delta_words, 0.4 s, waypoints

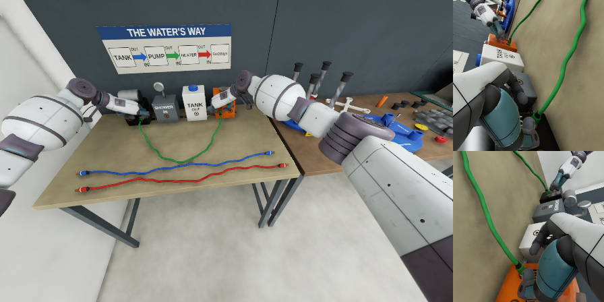R -37 456 762, -8 82 57, -99 0 -15, 17, tips 24 32 133, 25 84 135, 9 54 93. L -472 458 698, -8 82 56, -99 0 -14, 16, tips 24 -32 134, 25 -84 135, 9 -54 93. Base. Camera 534, 0 72 70, 100 0 0

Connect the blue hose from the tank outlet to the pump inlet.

R left 4 up 35 near 11t500500500i500500500m500500500 L right 6 up 36 near 8 tipaway 0 open 1t500501500i500500500m500500500 B500500500
